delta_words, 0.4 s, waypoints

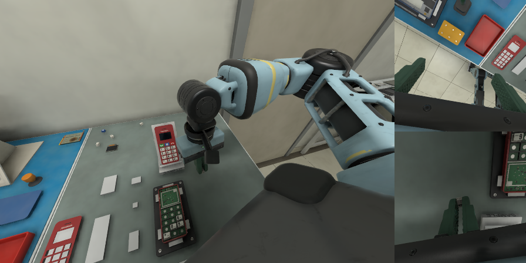R 14 341 210, 6 99 -11, -89 0 -46, 8. L -454 191 -69, 0 100 0, 82 0 57, 110. Base. Head -35 43. Camera 405, 0 68 73, 100 0 0

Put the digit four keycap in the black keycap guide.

R left 31 down 3 near 41 ccw 29 close 3 L right 0 B500500500
